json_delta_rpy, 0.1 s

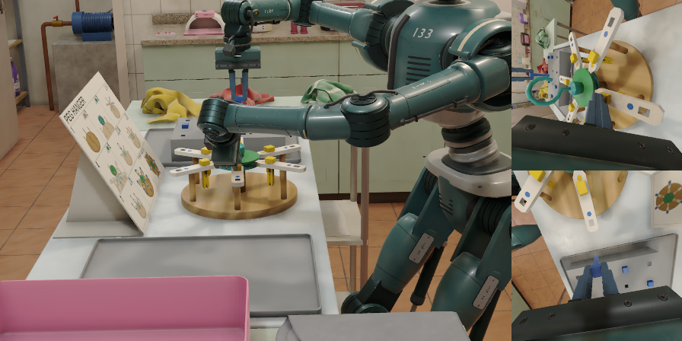R 389 -363 190, 0 -2 -100, 94 -34 0, 17. L 497 -69 129, -40 -65 -65, 33 56 -76, 0. Base. Camera 1038 1613 697, -31 -89 -32, -94 34 -3

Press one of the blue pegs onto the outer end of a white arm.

{"right": {"position": {"x": 6.5, "y": 17.8, "z": 0.0}, "rotation": {"roll": 0.0, "pitch": -0.3, "yaw": 0.5}, "grip": 0.00}}
